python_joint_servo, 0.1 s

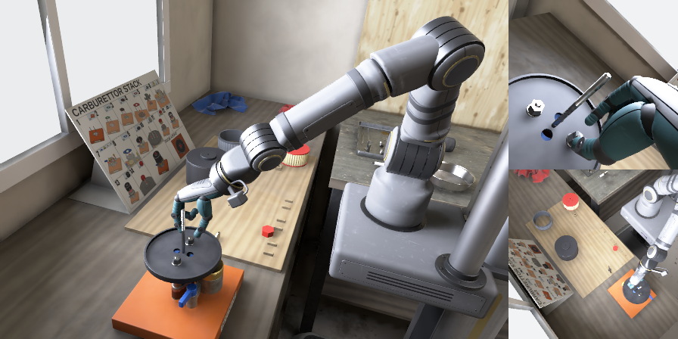R joints -88 27 -53 114 -4 16 51, 442 287 985, 3 12 -99, 100 1 4, 9, tips 13 24 104, 13 55 105, 5 36 62. Torso joints 586. Base. Camera 209 779 1430, 21 -84 -49, -95 -29 9
arm.servo_j([-1.545, 0.467, -0.916, 1.982, -0.071, 0.278, 0.884])
arm.gripper.move(0.009)
arm.move_thumb(0.013, 0.024, 0.104)
arm.move_index(0.013, 0.055, 0.105)
arm.move_middle(0.005, 0.036, 0.062)
torso.move(0.586)
base.move(0.000, 0.000, 0.000)

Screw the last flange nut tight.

arm.servo_j([-1.536, 0.482, -0.906, 1.987, -0.064, 0.260, 0.888])
arm.move_index(0.013, 0.056, 0.105)
